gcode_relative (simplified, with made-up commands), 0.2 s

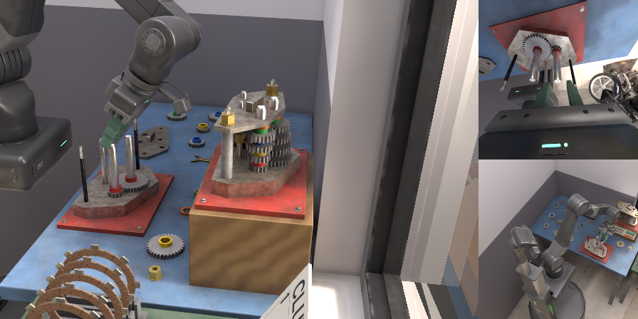R 408 -221 162, -49 5 -87, -12 -99 1, 32. Base. Camera 748 -1104 566, -10 90 -44, 99 12 3

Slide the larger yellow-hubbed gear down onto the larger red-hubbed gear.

G91 G1 X8.5 Y-7.5 Z16.0 A0.0 B-2.8 C-1.5 S42.5
